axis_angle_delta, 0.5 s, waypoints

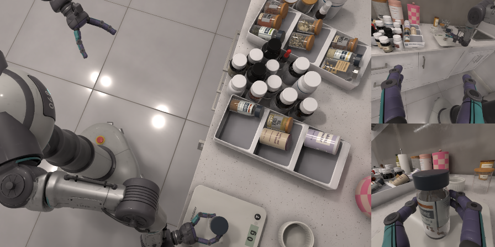R 353 -454 83, 98 -17 0, -17 -98 0, 39, tips 0 -25 96, 8 26 97, -8 26 97. L 286 98 216, 29 -86 -42, -92 -37 10, 83, tips 0 50 96, 8 -49 97, -8 -49 97. Camera 305 -364 981, 11 21 -97, 90 -45 0

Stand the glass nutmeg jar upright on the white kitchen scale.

right position: 0.0 0.0 -0.8; rotation: 0.70 -0.60 0.38 0.1; gripper: 4.2; thumb: 0.0 -0.1 0.0; index: 0.0 0.1 0.0; middle: 0.0 0.1 0.0
left position: 0.0 0.1 0.1
